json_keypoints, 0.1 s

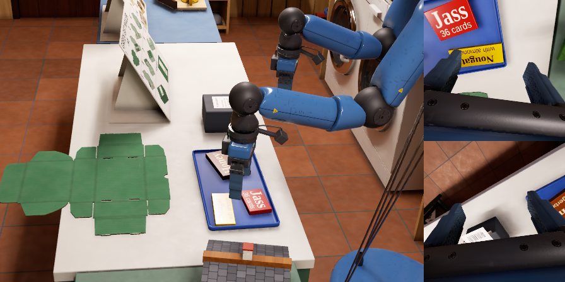R 461 4 161, 0 0 -100, 0 100 0, 94. L 501 434 130, 0 0 -100, 0 100 0, 94. Base. Camera 288 1713 1017, 19 -84 -51, -97 -24 3
{"right": {"points": [460.9, 4.1, 281.1, 460.9, -52.9, 161.1, 460.9, 61.1, 161.1]}, "left": {"points": [501.5, 434.5, 250.0, 501.4, 491.5, 130.0, 501.4, 377.5, 130.0]}, "base": [0.0, 0.0, 0.000]}

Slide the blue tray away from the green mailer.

{"right": {"points": [461.2, 4.2, 280.8, 461.1, -52.8, 160.8, 461.1, 61.2, 160.8]}, "left": {"points": [501.7, 434.6, 249.7, 501.7, 471.6, 129.7, 501.7, 397.6, 129.7]}}
